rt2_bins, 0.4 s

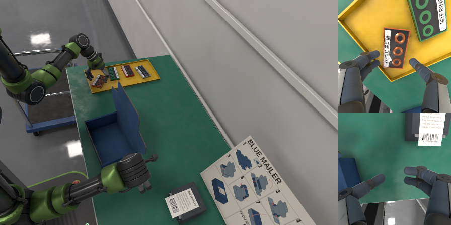R 410 -232 136, 25 -13 -96, 1 -99 13, 36, tips 0 -27 129, 12 26 131, -12 26 131. L 433 443 41, 1 2 -100, 80 -60 0, 65, tips 0 41 145, 12 -40 147, -12 -40 147. Base. Camera 251 -494 913, 40 50 -76, 88 -45 16

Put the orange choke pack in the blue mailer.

0 128 128 128 128 128 128 182 128 128 128 128 128 128 128 128 128 128 128 121 127 129 128 123 128 128 128 128 128 128 128 128 128 128 128 128
